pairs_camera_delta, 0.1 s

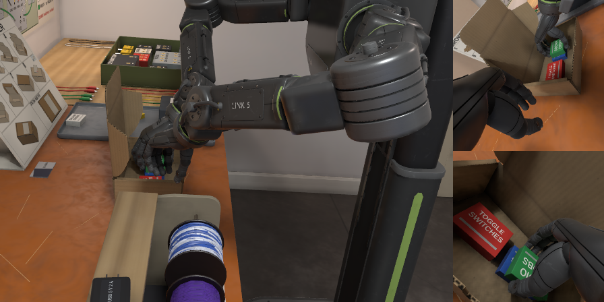R -168 31 1158, -9 90 42, -98 0 -20, 47, tips 12 7 105, 17 66 105, 3 66 105, -11 66 102, -23 64 92. L -100 41 924, -14 87 48, 67 44 -60, 20, tips 12 -23 104, 18 -55 105, 3 -56 105, -11 -56 102, -23 -58 91. Base. Camera 563, 9 -90 -42

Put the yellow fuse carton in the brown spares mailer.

R: grip=+6 thumb thumb_x=+0 thumb_y=-1 thumb_z=+0 index index_x=+0 index_y=+5 index_z=+0 middle middle_x=+0 middle_y=+4 middle_z=+0 ring ring_x=+0 ring_y=+6 ring_z=+0 little little_x=+1 little_y=+7 little_z=+0 | L: position x=+0 y=+0 z=+0 grip=+1 thumb thumb_x=+0 thumb_y=+0 thumb_z=+0 index index_x=+0 index_y=+0 index_z=+0 middle middle_x=+0 middle_y=+0 middle_z=+0 little little_x=+0 little_y=+0 little_z=+0 | base forward=+0 left=+0 turn_left=+0.0
